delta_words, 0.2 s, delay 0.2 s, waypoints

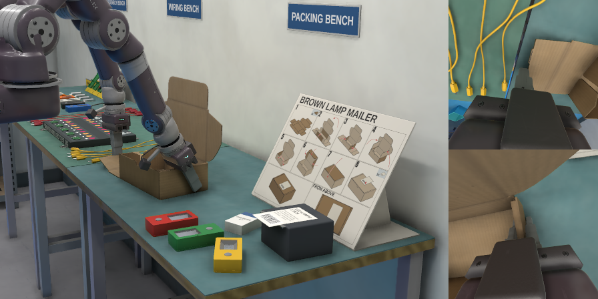R -80 522 1635, 40 88 28, 56 0 -83, 14. L -336 512 1936, 4 100 -7, 58 -8 -81, 0. Base. Camera 546, 0 25 97, 100 0 0

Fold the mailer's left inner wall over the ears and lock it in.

R down 10 tipright 1 close 2 L right 7 up 17 near 9 tipnear 8 tipright 6 open 1 B500500500
